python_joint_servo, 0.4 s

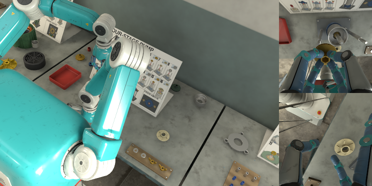R joints 140 23 -124 131 114 -27 121, 263 -66 59, -1 0 -100, 95 -30 -1, 38, tips 0 -26 123, 95 0 110, 0 25 123, -92 0 112. L joints 122 32 -88 85 -58 84 28, 425 4 240, 0 0 -100, 69 -72 0, 13, tips 0 13 123, 14 0 123, 0 -13 123, -14 0 122. Torso joints 365. Base. Camera -220 -506 1004, 61 30 -74, 56 -82 13
right.servo_j([2.448, 0.399, -2.160, 2.291, 1.990, -0.469, 2.110])
right.gripper.move(0.038)
right.move_thumb(0.000, -0.026, 0.123)
right.move_index(0.095, 0.000, 0.110)
right.move_middle(0.000, 0.025, 0.123)
right.move_ring(-0.092, 0.000, 0.112)
left.servo_j([2.124, 0.562, -1.539, 1.483, -1.016, 1.473, 0.488])
left.gripper.move(0.013)
left.move_thumb(0.000, 0.013, 0.123)
left.move_index(0.014, 0.000, 0.123)
left.move_middle(0.000, -0.013, 0.123)
left.move_ring(-0.014, 0.000, 0.122)
torso.move(0.365)
base.move(0.000, 0.000, 0.000)

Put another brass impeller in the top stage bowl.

right.move_index(0.097, 0.000, 0.108)
right.move_middle(0.000, 0.026, 0.123)
right.move_ring(-0.096, 0.000, 0.108)
left.servo_j([2.117, 0.405, -1.544, 1.287, -1.019, 1.489, 0.482])
left.gripper.move(0.000)
left.move_thumb(0.000, 0.009, 0.121)
left.move_index(0.007, 0.000, 0.120)
left.move_middle(0.000, -0.006, 0.119)
left.move_ring(-0.008, 0.000, 0.120)
